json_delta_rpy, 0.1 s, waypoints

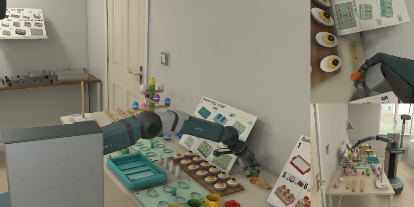R 78 -809 73, -36 -22 -91, 52 -85 0, 25, tips 15 25 124, 21 66 126, 4 65 125. Base. Camera -965 96 745, 88 -38 -27, -39 -92 3

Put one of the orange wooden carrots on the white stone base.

{"arm": {"position": {"x": 29.4, "y": 35.6, "z": 21.8}, "rotation": {"roll": 0.2, "pitch": -0.2, "yaw": -0.2}, "grip": 0.11, "thumb": {"thumb_x": 1.0, "thumb_y": 13.0, "thumb_z": -3.0}, "index": {"index_x": 0.0, "index_y": -9.0, "index_z": -3.0}, "middle": {"middle_x": 0.2, "middle_y": -3.5, "middle_z": -1.0}}, "base": {"forward": 0.4, "left": 0.0, "turn_left": 0.1}}
